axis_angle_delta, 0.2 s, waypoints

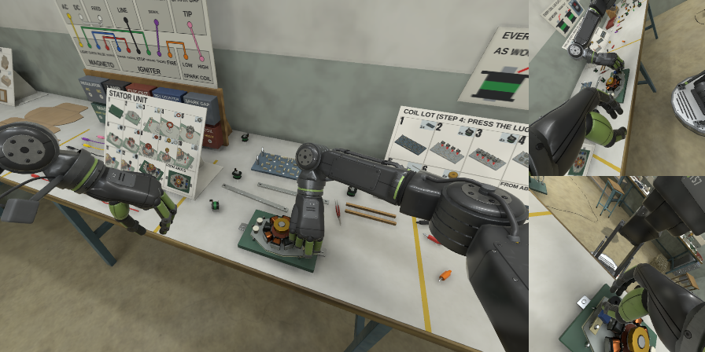R 445 -72 861, 1 1 -100, -100 3 -1, 22, tips 26 25 124, 24 61 126, 6 63 125, -10 40 66, -21 39 59. L 360 253 1006, -1 1 -100, -36 93 1, 24, tips 15 -27 124, 24 -66 125, 6 -66 126, -10 -41 66, -21 -39 60. Base. Head 6 41. Camera 105 8 1382, 75 7 -66, 10 -100 0

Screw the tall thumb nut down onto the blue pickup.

right position: 0.0 0.4 -0.4; rotation: 0.01 0.01 -1.00 19.2; gripper: 1.9; thumb: -1.1 -0.1 0.0; index: 0.0 -0.6 0.0; middle: 0.0 -0.5 0.0; ring: 0.0 0.0 0.0; little: 0.0 0.0 0.0
left position: 0.0 0.1 -0.1; rotation: -1.00 0.10 0.01 0.1; gripper: 2.4; thumb: 0.0 0.1 0.0; ring: 0.0 0.0 -0.1; little: 0.0 0.0 0.0
base: 0.0 0.0 0.0
head: 0.1 0.0
